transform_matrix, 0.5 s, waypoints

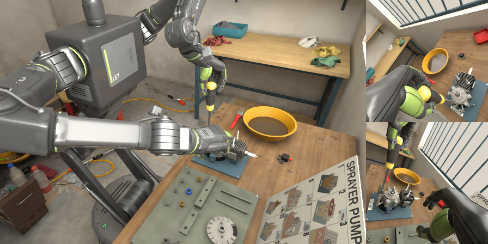R 494 -139 1018, 3 35 -94, 56 77 30, 45, tips 15 17 124, 24 77 125, 7 77 125, -10 40 66, -21 39 60. L 420 40 1102, -1 1 -100, -55 -83 0, 30, tips 15 -23 124, 21 -69 125, 4 -67 125, -13 -67 122, -28 -68 109. Base. Camera 645 -598 1476, -37 71 -60, 89 45 -2
right matrix: -0.827 0.561 0.029 0.494 0.535 0.770 0.347 -0.139 0.172 0.303 -0.937 1.018; gripper: 0.045; thumb: 0.015 0.017 0.124; index: 0.024 0.077 0.125; middle: 0.007 0.077 0.125; ring: -0.010 0.040 0.066; little: -0.021 0.039 0.060
left matrix: 0.832 -0.554 -0.008 0.420 -0.554 -0.832 0.010 0.040 -0.013 -0.004 -1.000 1.102; gripper: 0.030; thumb: 0.015 -0.023 0.124; index: 0.021 -0.069 0.125; middle: 0.004 -0.067 0.125; ring: -0.013 -0.067 0.122; little: -0.028 -0.068 0.109
base: 0.000 0.000 0.000

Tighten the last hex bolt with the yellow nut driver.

right matrix: -0.827 0.562 0.029 0.495 0.535 0.770 0.346 -0.139 0.172 0.302 -0.938 1.018; index: 0.023 0.077 0.125; middle: 0.006 0.078 0.125; little: -0.021 0.040 0.059
left matrix: -0.015 -1.000 -0.012 0.417 -1.000 0.015 0.014 0.040 -0.014 0.012 -1.000 1.101; gripper: 0.001; thumb: 0.017 -0.048 0.116; index: 0.021 -0.056 0.122; middle: 0.004 -0.059 0.123; ring: -0.013 -0.060 0.122; little: -0.028 -0.063 0.109
